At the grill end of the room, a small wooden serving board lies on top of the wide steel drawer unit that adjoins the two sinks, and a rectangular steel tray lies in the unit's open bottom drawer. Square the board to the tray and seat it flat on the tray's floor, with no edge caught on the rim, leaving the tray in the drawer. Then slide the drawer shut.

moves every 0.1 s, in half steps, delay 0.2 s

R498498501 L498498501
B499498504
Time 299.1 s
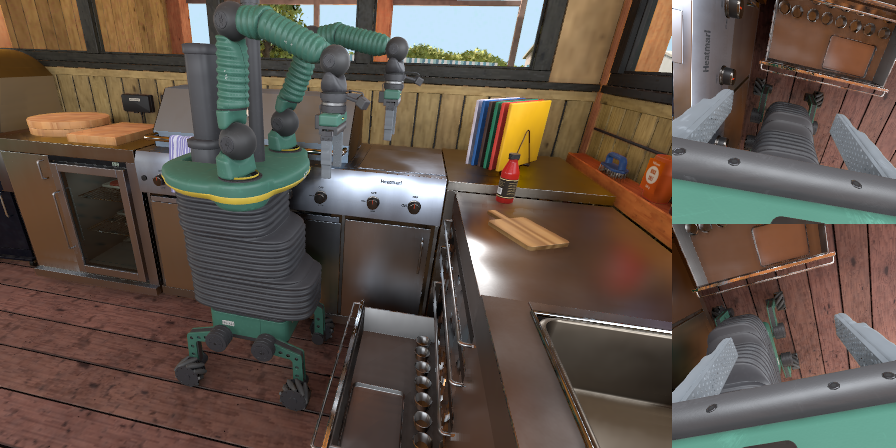C525 R500572490500600500477500403110e432483522 L549563569500600500477500403110e480489606

B497491516
B494482531
B491474545
B489467557
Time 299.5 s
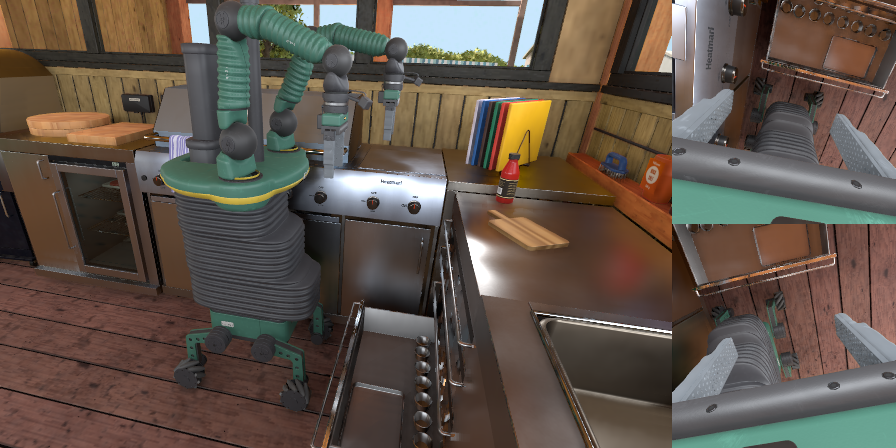C525 R502572491500600499482499402110e432483519 L547563573499600500481500402110e476489605

B488462565
B487460569
B487460570
B488462567
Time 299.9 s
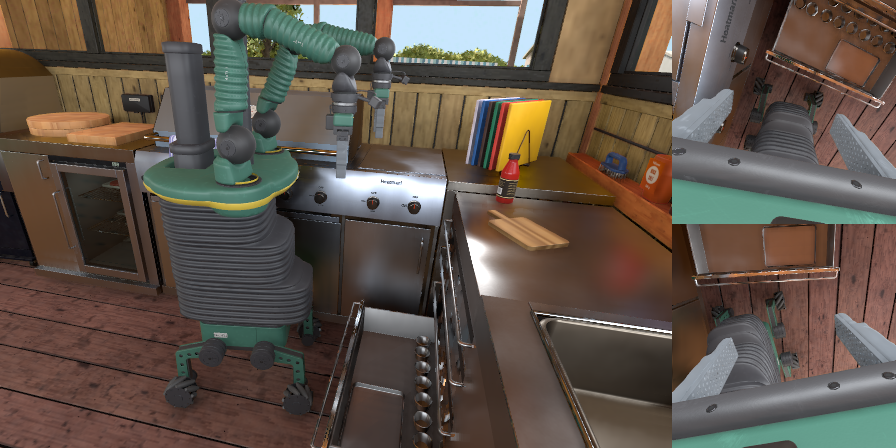C525 R508573491500600500501500400110e435483507 L537563579500600500500500400110e461489599

B489466561
B491472551
B493479537
B496488522
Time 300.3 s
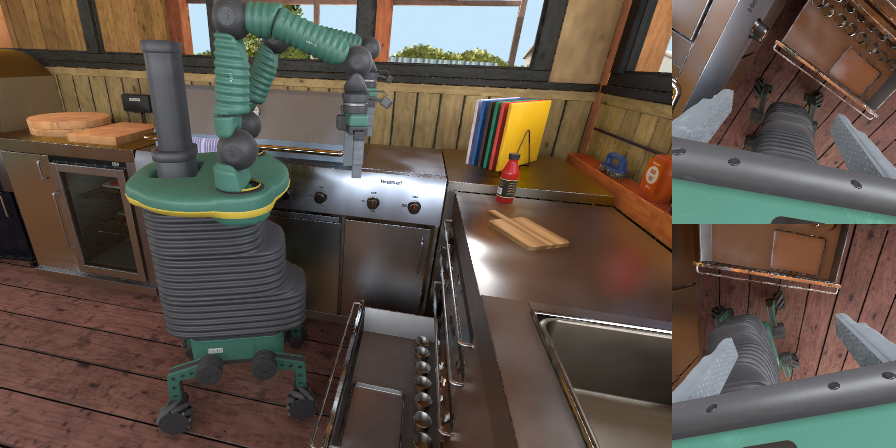C525 R515573493500600500519500402110e440483495 L526563585500600500519500402110e448489591

B498496510
B499498508
B499495517
B498492529
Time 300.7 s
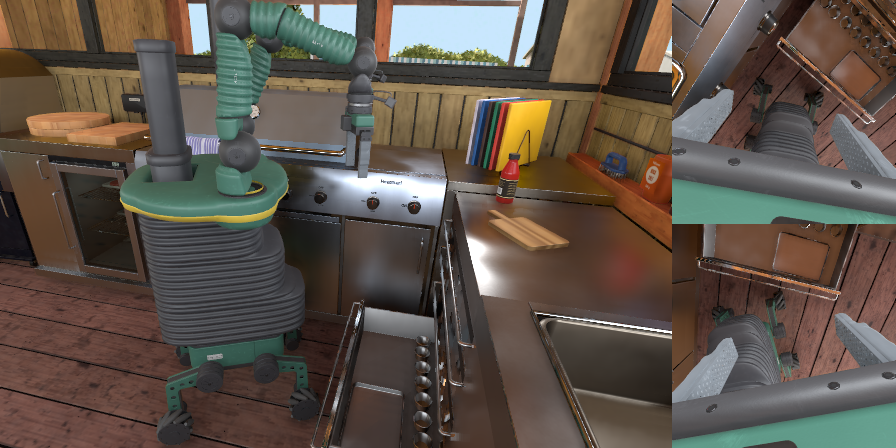C525 R517573495500600500524500403110e441483493 L524563588500600500524500403110e445489589

R498498494 B497488540
B496485550
B495483559
B495482565
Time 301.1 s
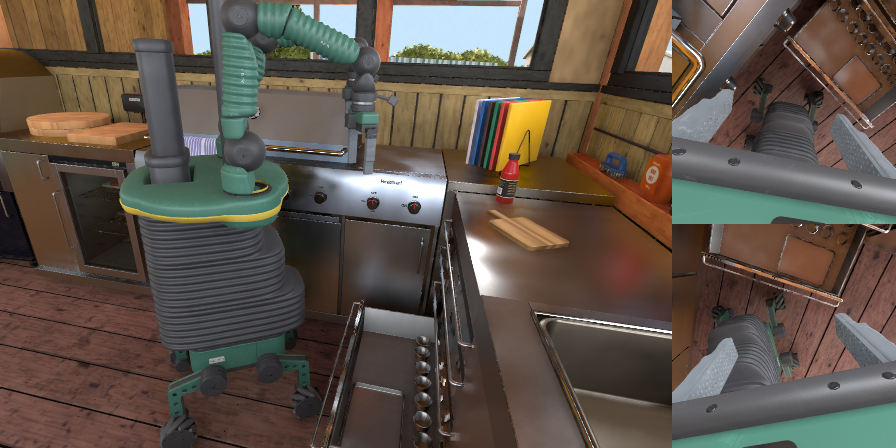C525 R521572503500600500535500406110e446483492 L517563596500600500535500406110e439489588

B495481571
B495480575
B495479577
B495479577
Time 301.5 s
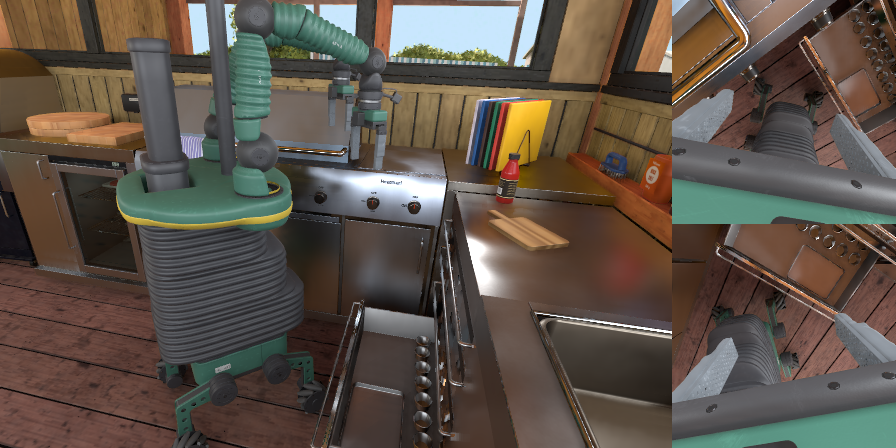C525 R526572518500600500554500416110e455483491 L502563608500600500554500416110e428489584

B495479575
B495480572
B495481567
B496483561
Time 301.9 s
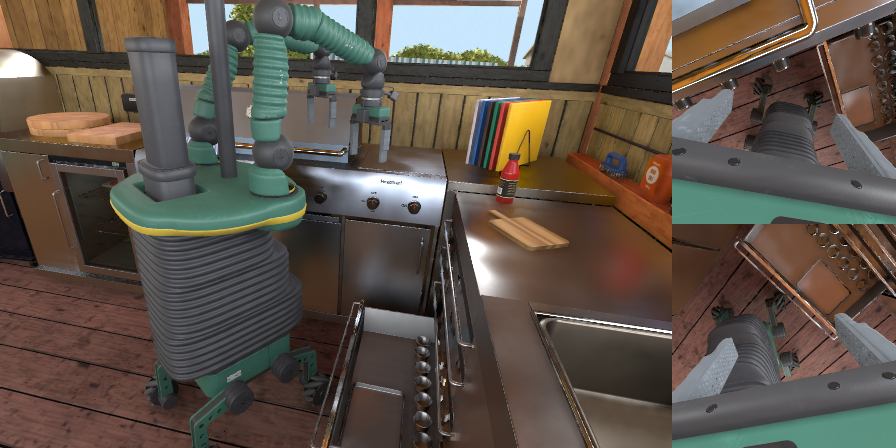C525 R528572535500600500572500431110e465483493 L484563617500600500572500430110e417489577

B496485553
B497488543
B497491533
B498494522
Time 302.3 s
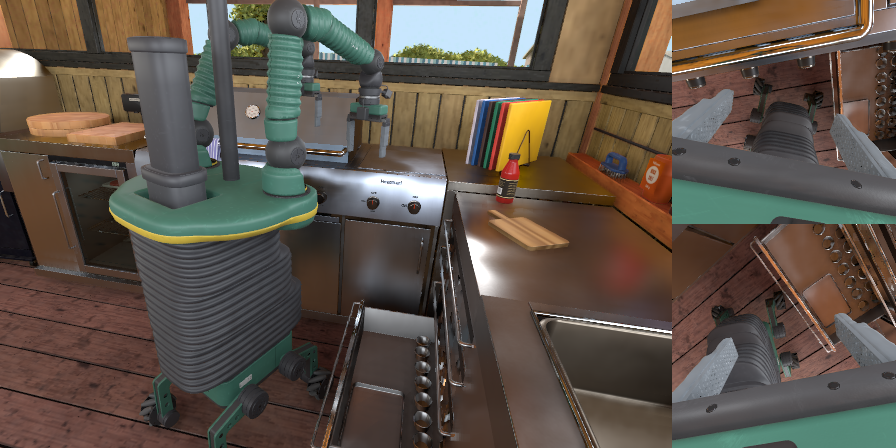C525 R527573547500600500583500444110e472483496 L470563621500600500582500443110e411489570

B499497511
B501497509
B502491520
B503482537
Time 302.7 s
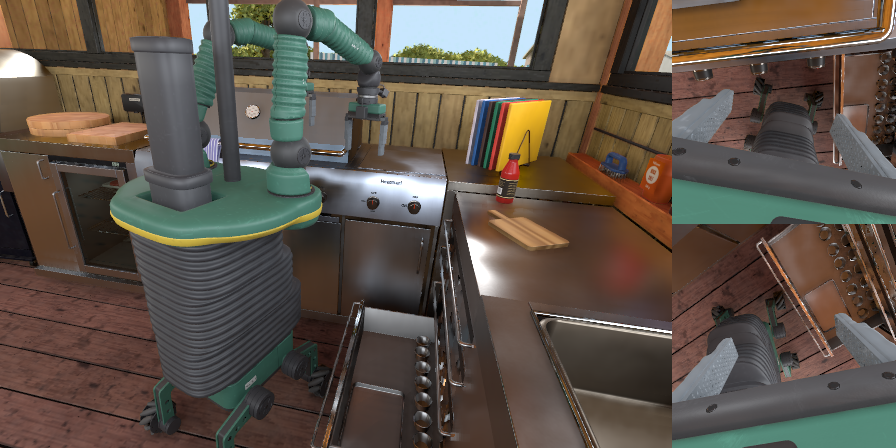C525 R526572550500600500585500447110e474483496 L466563622500600500585500447110e410489568

B505475551
B506471560
B507470563
B506472560
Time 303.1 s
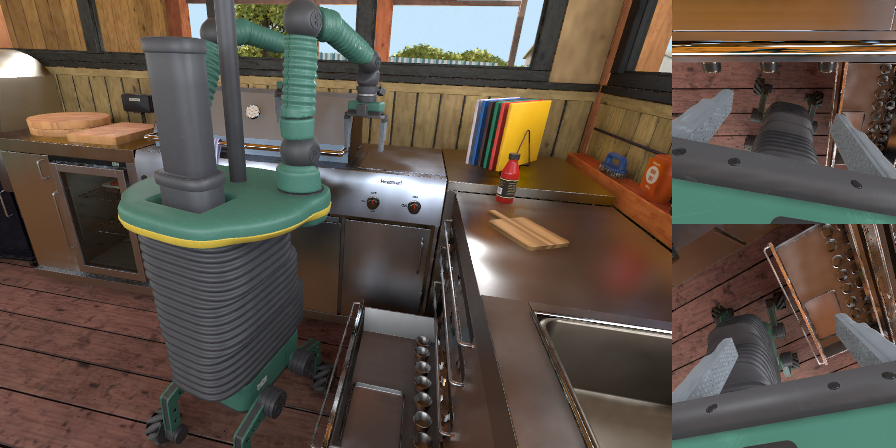C525 R527572561500600500591500458110e481483499 L459563624500600500591500458110e410489565

B505477550
B503484536
B502493518
hold
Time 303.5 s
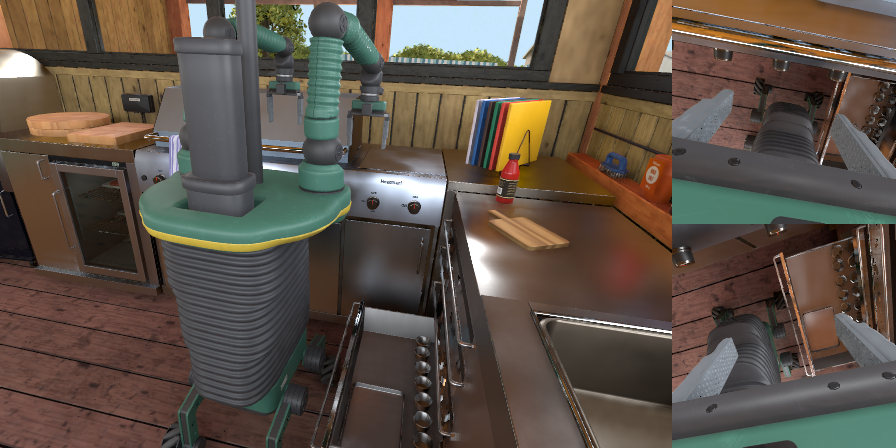C525 R530573574500600500597500474110e494483506 L452563625500600500596500474110e412489558

hold
hold
hold
hold
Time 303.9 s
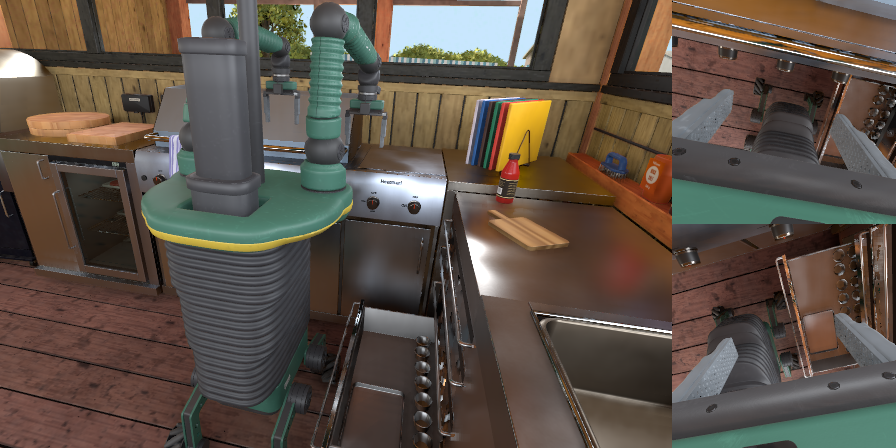C525 R528572576500600500597500476110e495483508 L449563625500600500597500476110e412489557

R517500489500510500462 L484498492
R533504480500524500500 L459498486
R550508469500538500500 L435496477
R566510462500548500500 L417496471
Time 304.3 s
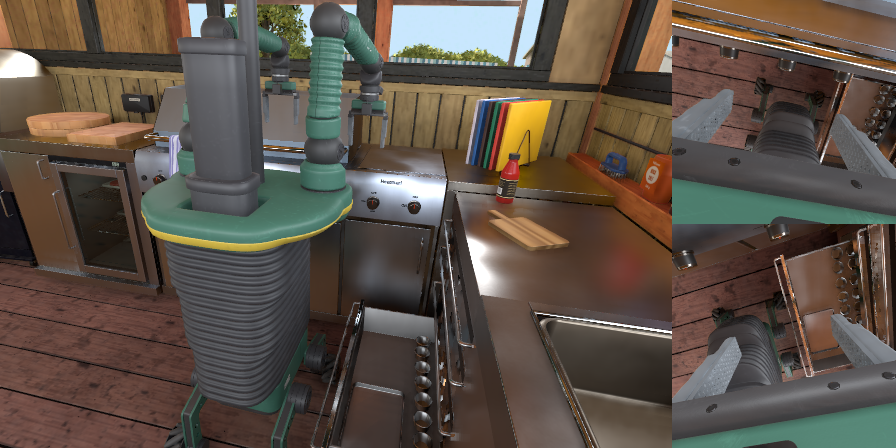C525 R531573574500600500596500471095e495483508 L448563624500600500597500475110e412489556

R580512456500556500500 L403496466
R586514451502560499500 L396496464
R588516450500562497500 L395496462
R589516452499562498500 L396498459
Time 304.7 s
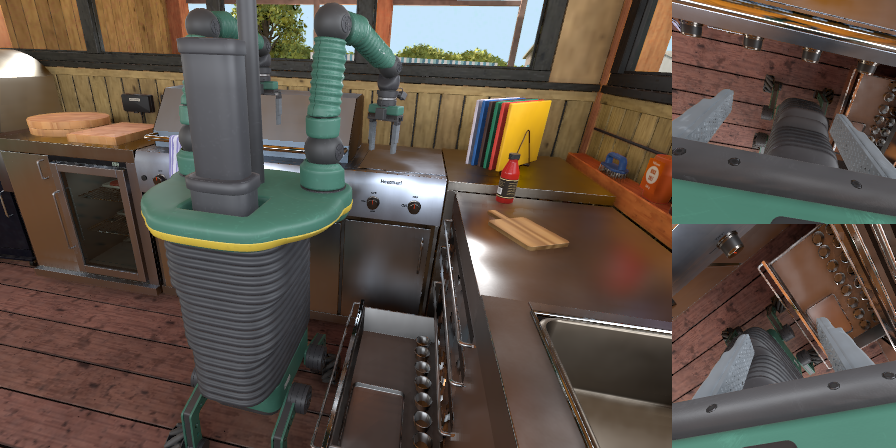C525 R548576565499600500575501434072e499483510 L427563618500600500597500475110e403484544

R589514452499562498500 L394498458
R589514452499562498500 L396498456
R589514452500562497500 L397496455
R589516452500562497500 L396496454
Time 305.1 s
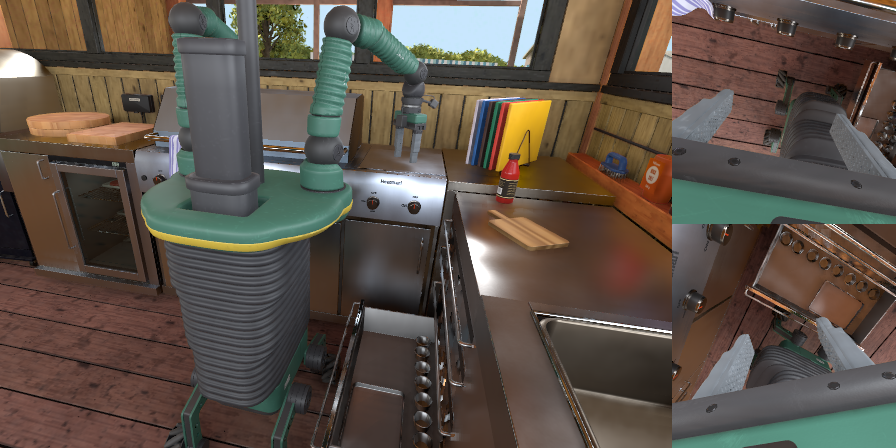C525 R564580556499600500544500410072e504484514 L408563611501600500597499475110e399483535

R589516452500562497500 L398496452
R589514452499562498500 L398498450
R589514452499562498500 L400498448
R589516452500560497500 L399496447
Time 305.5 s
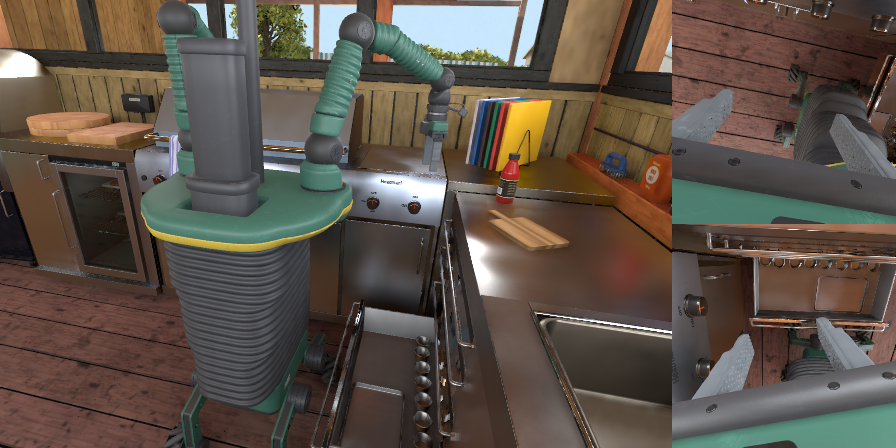C525 R583584546499600500499500400072e513487520 L387563601501600500597499475110e395483525

R589516452500560497500 L400496446
R589514452500562497500 L401498443
R590514453500562497500 L402498442
R589514455500562497500 L402496439
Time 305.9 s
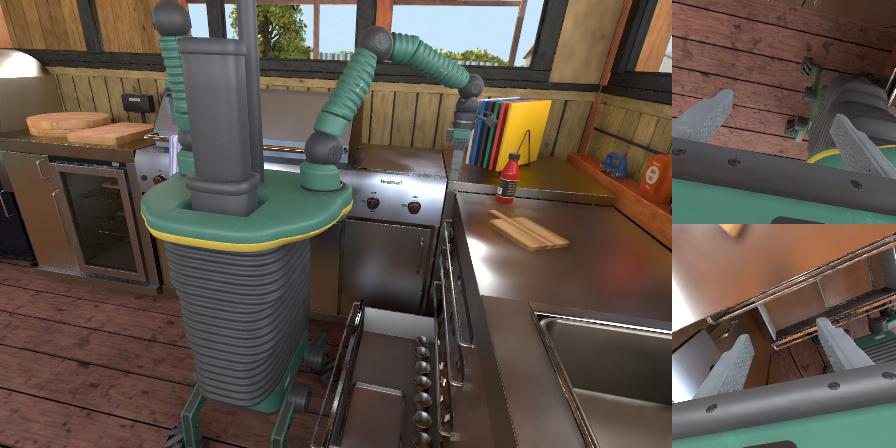C525 R602587536499600500456499410072e527493526 L367563590501600500597499475110e394484518

R587516453502562499500 L404496438
R587516453502562499500 L404498438
R585514457500558497500 L409498441
R580512459499554498500 L419498447
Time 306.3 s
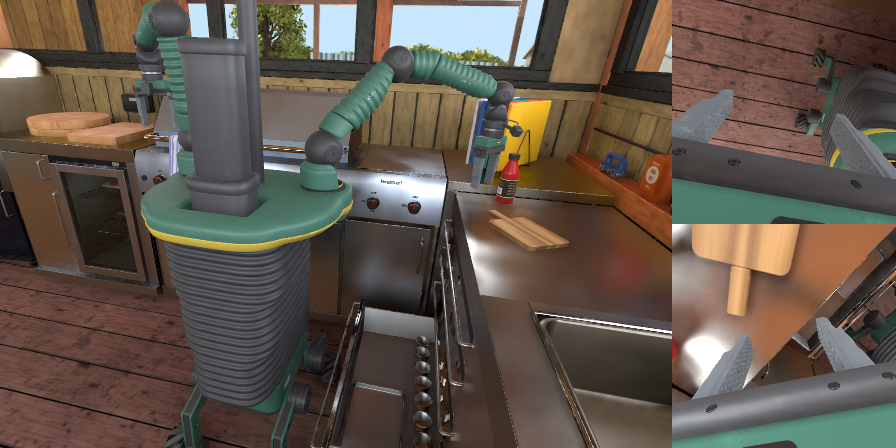C525 R623592524499600500417499444072e547508527 L345563576501600500597499475110e394484517

R564508468500544497500 L437498458
R546506477500532497500 L455498471
R523500487500518497500 L473498485
R508498497
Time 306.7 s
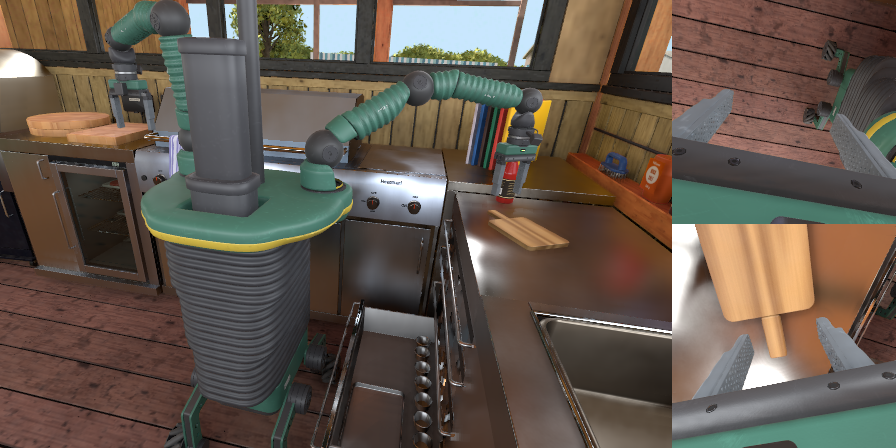C525 R637594517499600500404499474072e560522523 L332563567501600500597499475110e393484521

hold
hold
hold
hold
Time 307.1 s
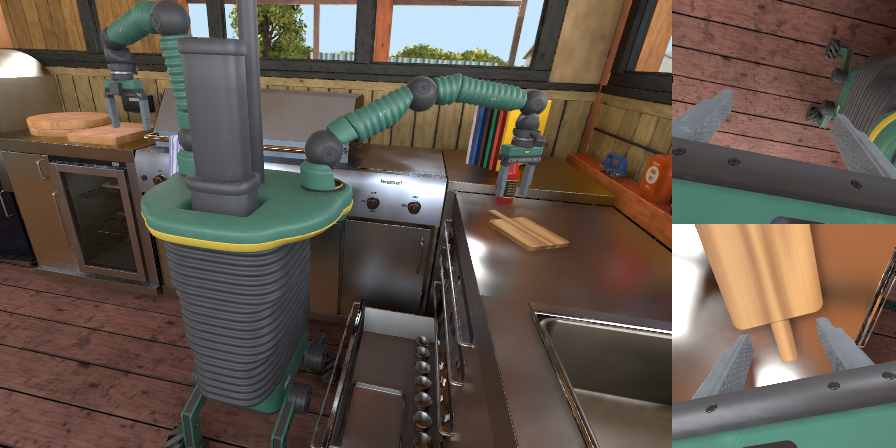C525 R638595517500600500403500476072e560523522 L331563567500600500597500475110e393484521

hold
R494494499 L494498499
R494492499 L493498498
hold
L497498500
hold
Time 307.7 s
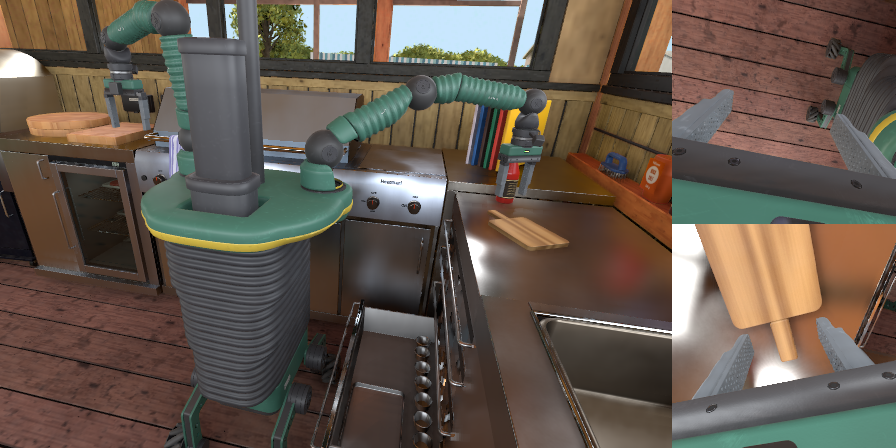C525 R638594517500600500403500476072e560522522 L330563567500600500597500475110e392483522

hold
R498512504
R499528511
R500546520500498500500
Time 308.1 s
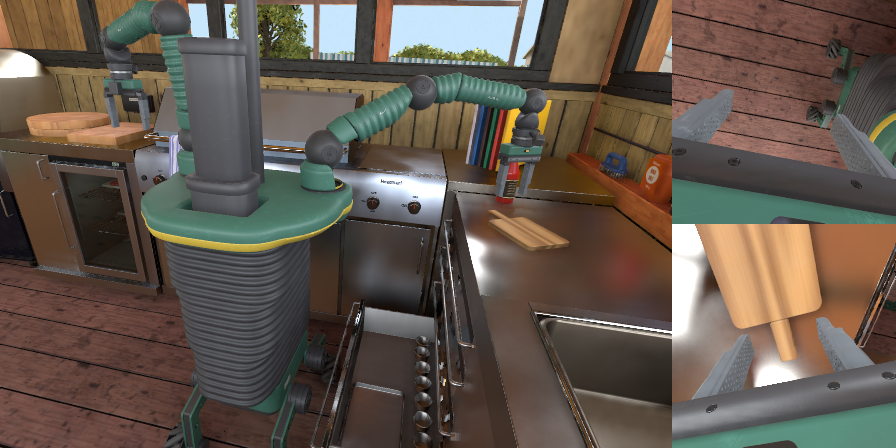C525 R638594517500600500403500476072e560523522 L330562567500600500597500475110e392483522

R503554523
R501556522500498500500
R500550520
R499544511502498499500
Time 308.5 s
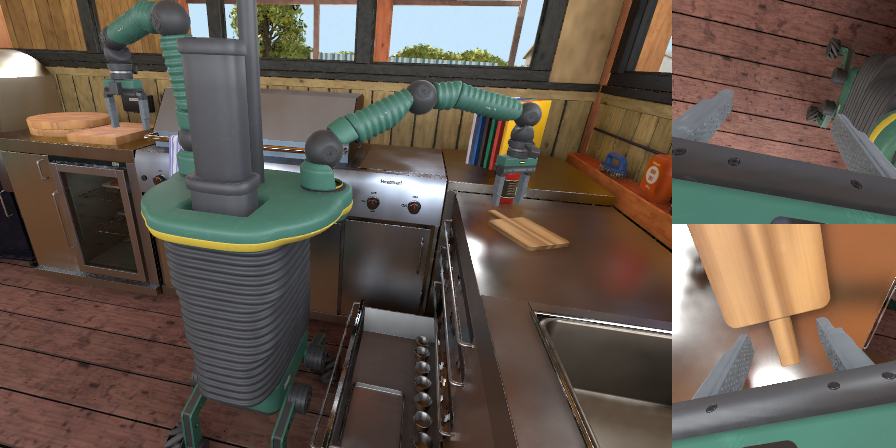C525 R638605521500600500403500475072e561526525 L330562567500600500597500475110e393483522

R500536503
R500528497
R501518494
R499508496
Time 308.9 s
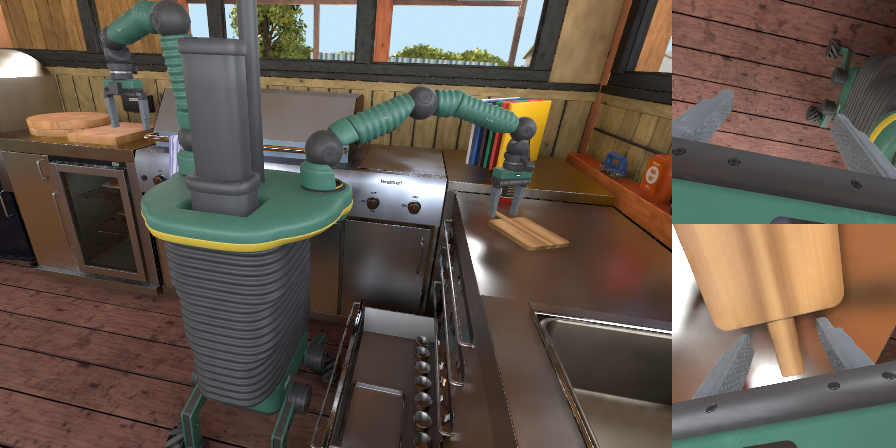C525 R639615523500600500403500474072e563530526 L330562567500600500597500475110e392483522

hold
hold
hold
R499498496500500500460
R501502494499500498460
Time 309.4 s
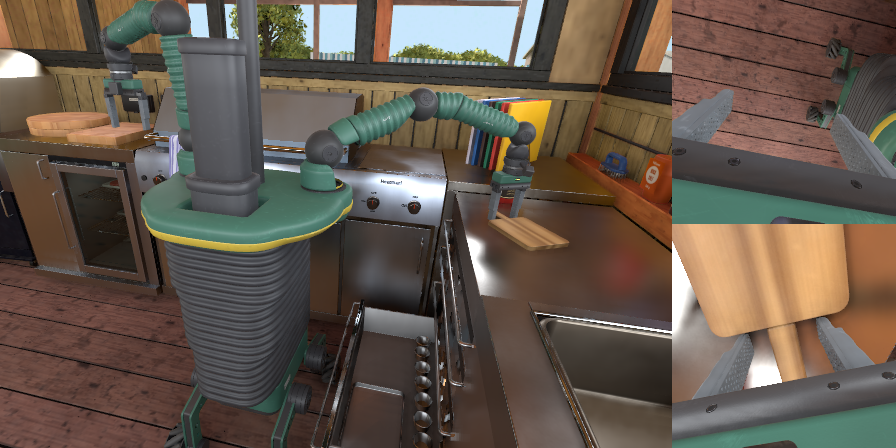C525 R639617523500600500403500474072e563531526 L330562567500600500597500475110e392483522

R499502496499500498460
R499498498500500500460
R499496498500500500461
hold
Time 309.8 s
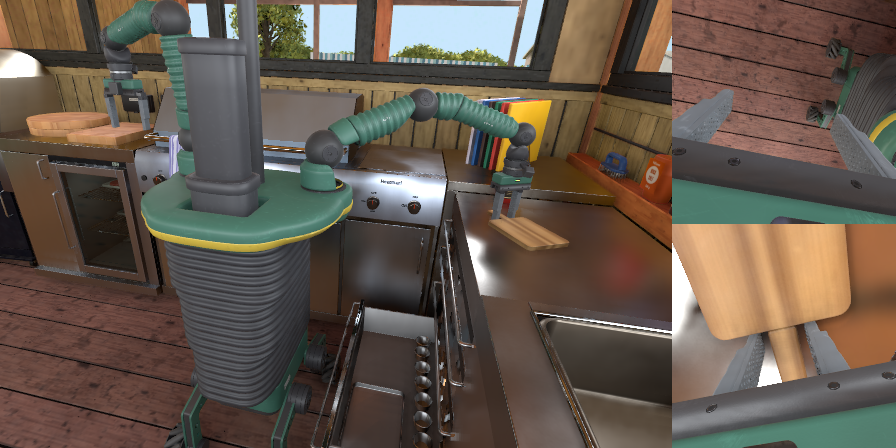C525 R639618522500600500403500474033e563531526 L330562567500600500597500475110e392483522

hold
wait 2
R496482498
R493466498
R492450499
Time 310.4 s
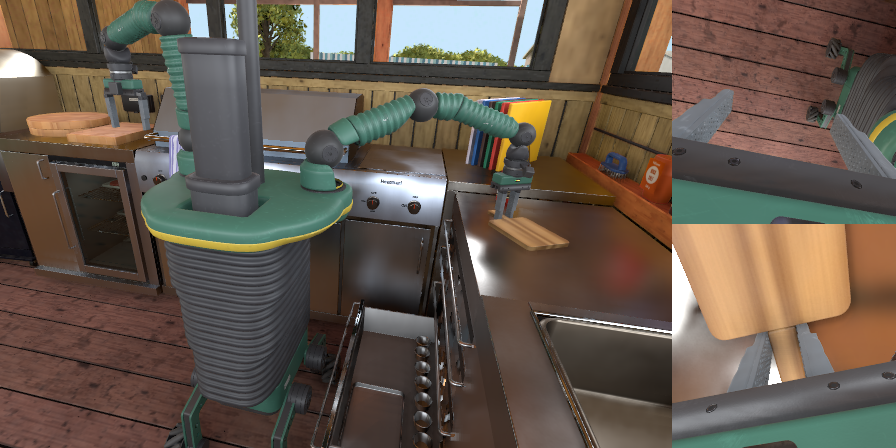C525 R639618522500600500403500474030e563531526 L330562567500600500597500475110e392483522

R489444499
R490450497
R493460498
R496476498
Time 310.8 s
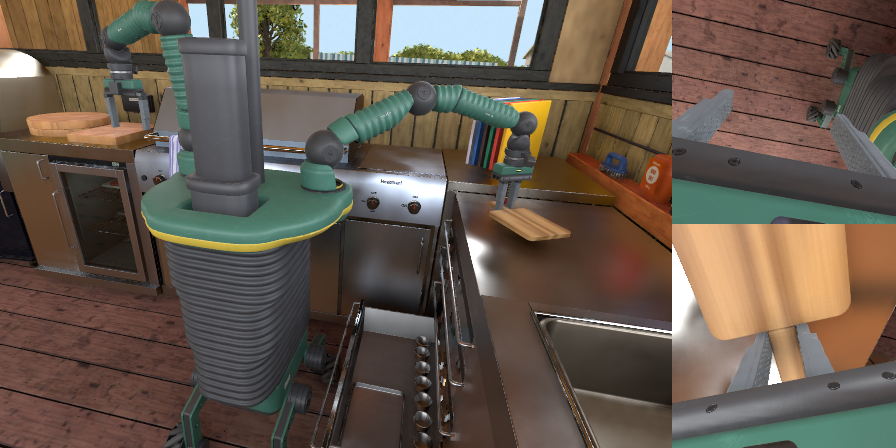C525 R638608522500600500403500474030e561526526 L330562567500600500597500475110e392483522

hold
hold
R484486495497502500500
R464474490497506500500
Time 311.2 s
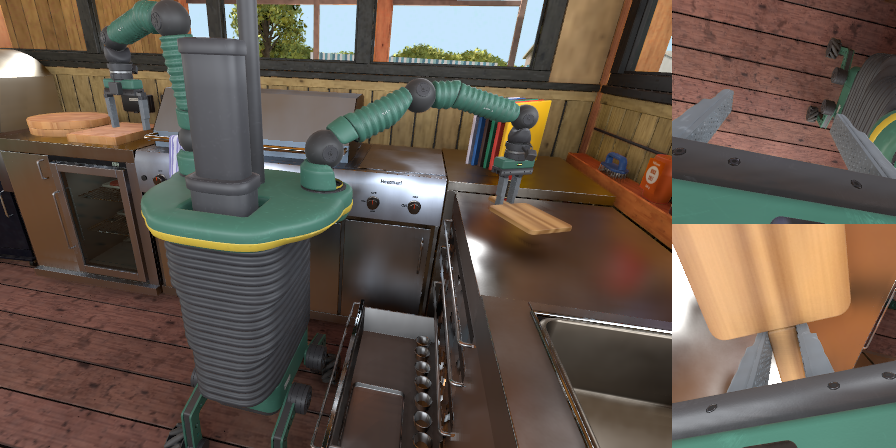C525 R637605522500600500403500474030e560525526 L330562567500600500597500475110e392483522

R443460485497508500500
R424452480497510500500
R413450476497514500500
R405454475498514501500
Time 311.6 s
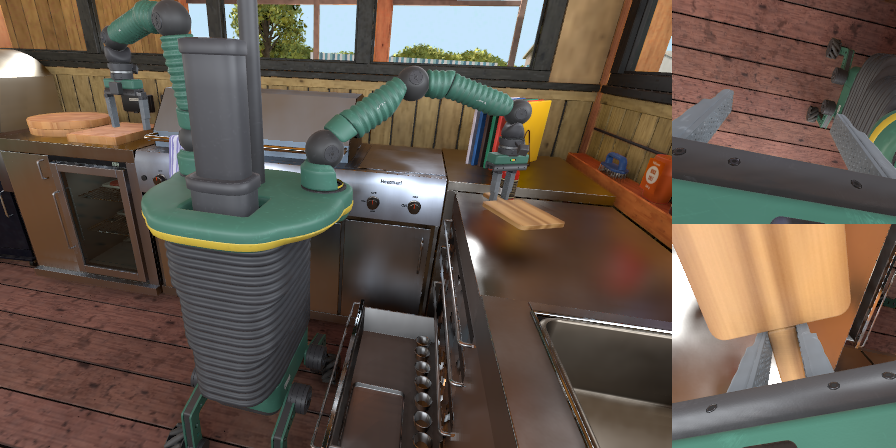C525 R629601520500600500402500478030e555517527 L330562567500600500597500475110e392483522

R401460473498514501500
R397466471498516501500
R394472470498518501500
R391478470497516502500
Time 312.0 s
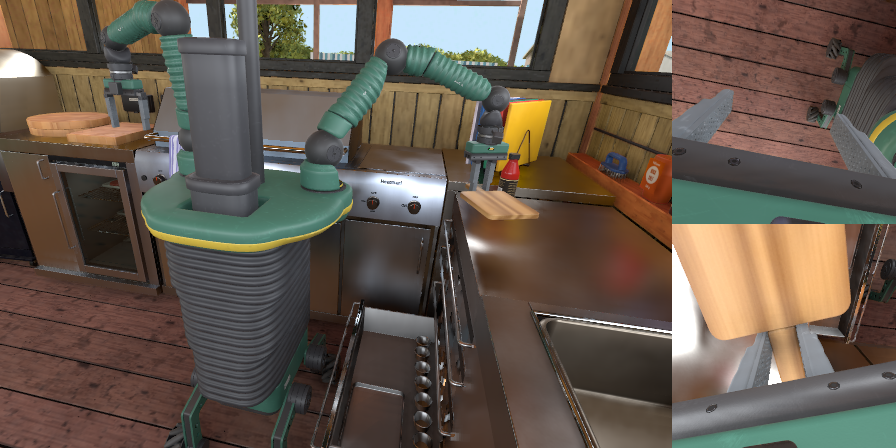C525 R610593515501600500401501489030e538500527 L330562567500600500597500475110e392483522

R390486469497516502500
R392492467498516501500
R392504467500516503500
R394518468500516503500
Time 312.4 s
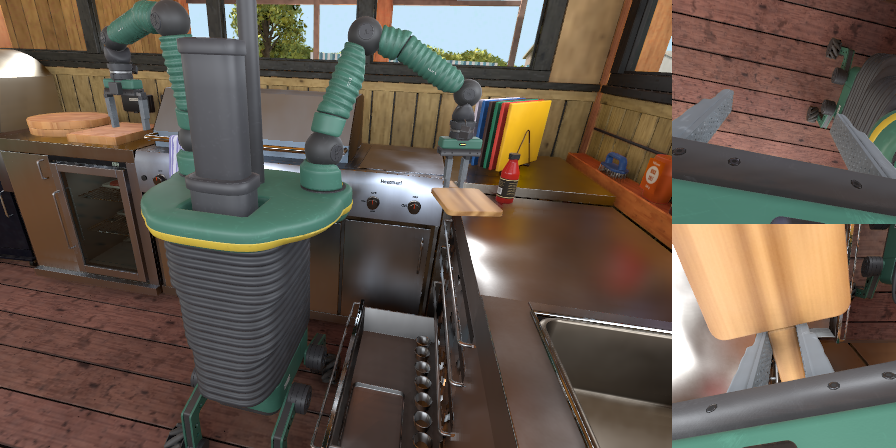C525 R587590509501600499400501501030e519489521 L330562567500600500597500475110e393483522

R406542469498514501500
R421562473498512501500
R440582478497510502500
R459594483497508502500
